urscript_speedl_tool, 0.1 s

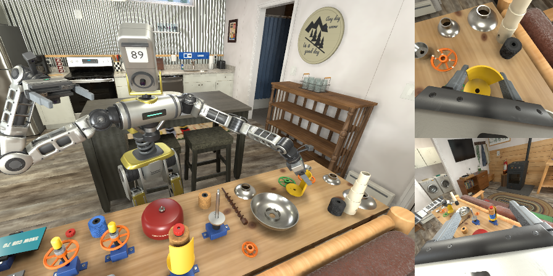R -397 162 557, 88 22 -43, -43 -5 -90, 110. L 494 577 747, 64 76 -11, -25 6 -97, 68. Base. Camera 685, 1 45 89, 100 -2 0

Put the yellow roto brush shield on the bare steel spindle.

speedl(in_tool([-0.155, 0.043, 0.027, 0.15, -0.20, -0.08]), a=5) # right
rq_move(0) # right
speedl(in_tool([0.064, 0.022, -0.133, -0.10, -0.03, 0.09]), a=5) # left
rq_move(121) # left
set_base([0.000, 0.000, 0.00])
